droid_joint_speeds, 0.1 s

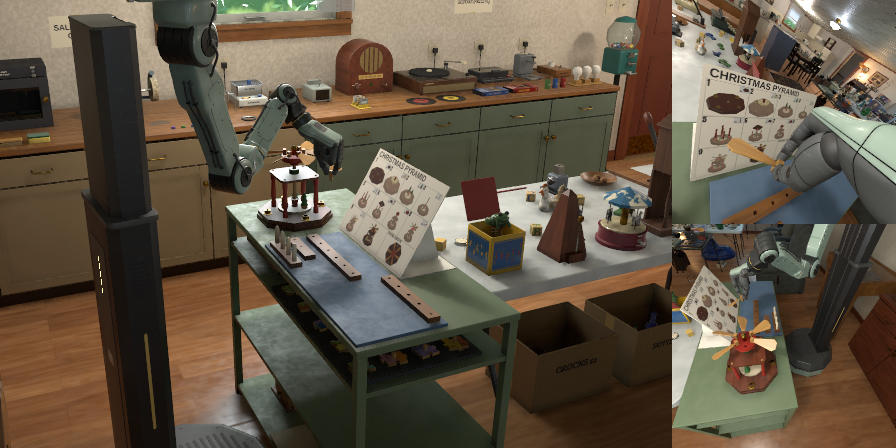R joints -35 17 104 -44 -108 67, 576 182 1053, 9 -3 -100, 64 -76 8, 0, tips 20 43 149, 22 68 151, 8 54 75, -13 52 68. Torso joints 786. Base. Camera -529 -1707 1772, 47 79 -38, 86 -51 1

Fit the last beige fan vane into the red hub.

[-0.28, 0.26, -0.11, 0.05, 0.06, -0.29, 1.00, 0.000, 0.000, 0.000, 0.000, 0.000, 0.000, 0.000, 0.000, 0.000, 0.000, 0.000, 0.000, 0.000, 0.000, 0.000, 0.00]
